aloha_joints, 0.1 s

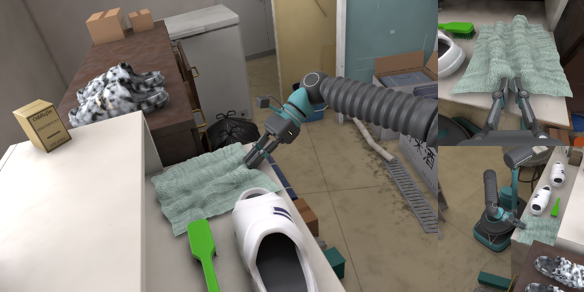R joints -43 8 79 56 78 102, 320 501 859, -38 75 -54, 89 45 0, 10. Torso joints 56. Camera -305 461 1335, 82 15 -55, 5 -98 -19
[-0.753, 0.135, 1.378, 0.970, 1.362, 1.776, 0.11, 0.056]

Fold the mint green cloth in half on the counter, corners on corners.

[-0.759, 0.138, 1.372, 0.959, 1.360, 1.784, 0.05, 0.056]
